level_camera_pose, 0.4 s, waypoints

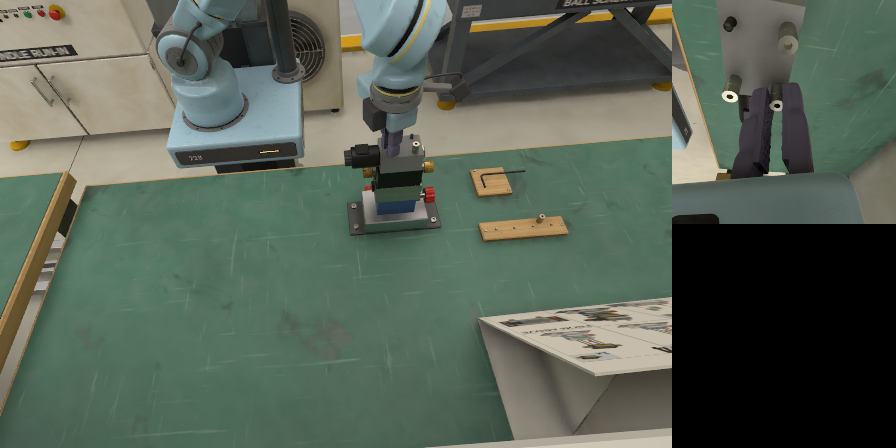R 62 437 434, 1 100 0, 43 -1 -90, 9. Base. Camera 654, -5 83 56, 100 5 0
R516609358501600500543499410009 B500500500

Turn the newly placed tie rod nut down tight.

R514610358500600500454500411000
